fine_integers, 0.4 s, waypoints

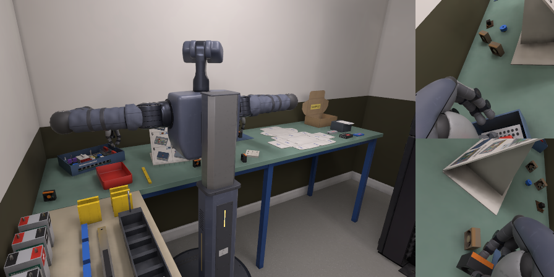R 377 -452 101, -1 -12 -99, 14 98 -12, 8, tips 15 30 124, 16 61 125, 7 45 63, -10 42 56, -22 42 51. L 492 328 100, -15 -11 -98, -53 85 -1, 16, tips 15 -32 125, 24 -62 125, 6 -62 125, -10 -40 66, -21 -40 59. Base. Camera -887 467 547, 84 -45 -31, -47 -88 1
37704,-45200,10114,2243,31246,-1889,768,1506,3042,12388,1587,6120,12519,654,4499,6265,-999,4249,5594,-2189,4185,5051,49163,32798,9963,8210,-28484,943,1570,1507,-3154,12460,2382,-6212,12508,625,-6235,12477,-970,-4004,6615,-2111,-3959,5932,0,0,0

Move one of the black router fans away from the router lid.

29455,-50568,8028,-1898,31071,-1948,0,1595,3934,12171,1717,5201,12227,651,4500,6256,-959,4120,5746,-2152,4187,5039,49172,32854,9941,8211,-28491,942,1585,1490,-3161,12461,2384,-6205,12509,673,-6119,12445,-979,-4079,6542,-2085,-3962,5937,38,0,1
